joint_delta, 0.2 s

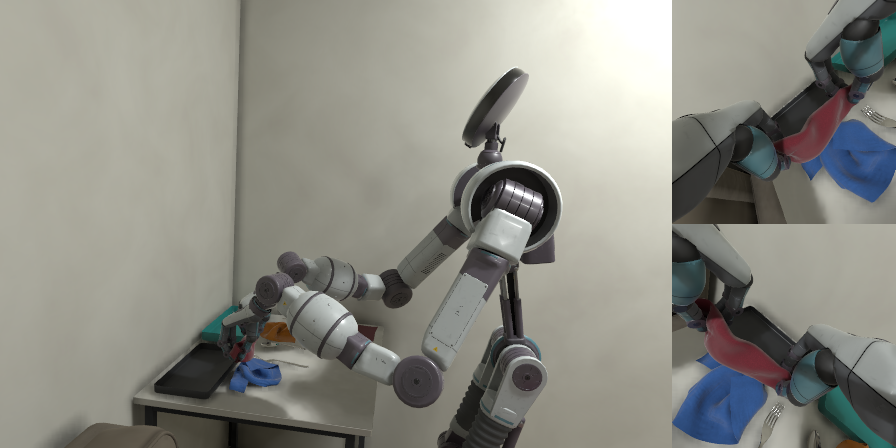R joints 44 12 -40 91 13 -76 28, 739 30 120, 0 0 -100, 98 22 0, 3, tips 22 48 152, 30 72 155, 6 72 154. L joints 31 19 -16 99 19 -77 9, 721 197 121, 0 0 -100, -99 16 0, 0, tips 21 -53 151, 30 -71 154, 6 -69 152. Torso joints 554. Base. Camera 266 1400 704, 16 -98 -14, -98 -17 6

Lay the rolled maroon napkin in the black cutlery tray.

R533504480456519521517497t501515495i500488496m501496498 L531490493451504517485500t502489496i499510496m500501499 B500500500
